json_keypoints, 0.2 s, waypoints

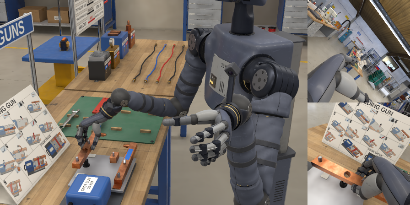R 538 -232 91, 20 25 -95, 89 -45 7, 22, tips 16 27 124, 20 64 125, 4 64 125, -12 64 122, -28 63 109. L 463 488 500, 100 7 3, 8 -99 -11, 96, tips 15 12 123, 21 -106 124, 4 -106 125, -13 -107 122, -28 -104 102. Base. Camera 737 1124 872, -30 -86 -41, -95 33 -1
{"right": {"points": [514.0, -261.2, 204.5, 519.6, -222.2, 89.2, 557.0, -241.3, 92.3], "thumb": [15.5, 26.9, 124.3], "index": [20.5, 64.0, 125.4], "middle": [4.3, 64.0, 125.0], "ring": [-12.2, 63.8, 121.7], "little": [-27.6, 63.5, 109.5]}, "left": {"points": [343.9, 479.0, 496.4, 468.0, 430.5, 494.2, 458.9, 545.5, 506.7], "thumb": [15.0, 12.0, 123.1], "index": [21.1, -105.6, 124.2], "middle": [4.0, -106.2, 125.3], "ring": [-12.6, -106.9, 121.5], "little": [-28.2, -104.4, 102.2]}, "base": [0.0, 0.0, 0.000]}

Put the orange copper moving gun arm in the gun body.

{"right": {"points": [511.9, -261.4, 201.2, 524.0, -225.6, 86.5, 548.6, -238.2, 88.5], "thumb": [17.0, 59.7, 110.4], "index": [20.0, 46.3, 119.3], "middle": [4.9, 55.1, 121.8], "ring": [-11.7, 60.9, 120.2], "little": [-27.2, 62.1, 109.2]}, "left": {"points": [342.5, 479.7, 496.3, 466.6, 431.2, 494.4, 457.5, 546.2, 506.8]}, "base": [0.0, 0.0, 0.001]}
